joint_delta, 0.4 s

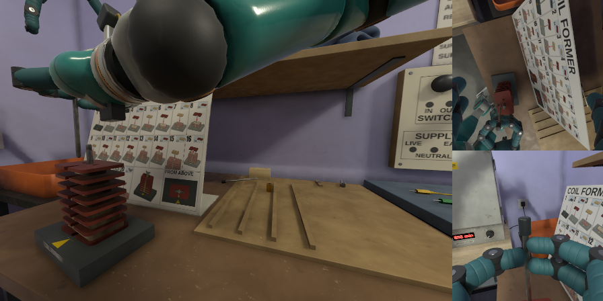R joints 135 33 -102 125 -12 -64 -147, 441 217 241, 55 83 -2, 83 -55 -2, 0, tips 0 -10 129, 12 7 130, -12 7 130. L joints 153 72 -89 67 -68 110 -10, 563 292 400, 14 -5 -99, 75 -64 14, 126, tips 0 75 145, 12 -74 147, -12 -74 147. Torso joints 355. Base. Head -3 6. Camera 183 -5 180, 99 -6 -10, -6 -100 0

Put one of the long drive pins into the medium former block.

R485504492496469499503499t500502498i500498499m500498499 B500500500 E500501
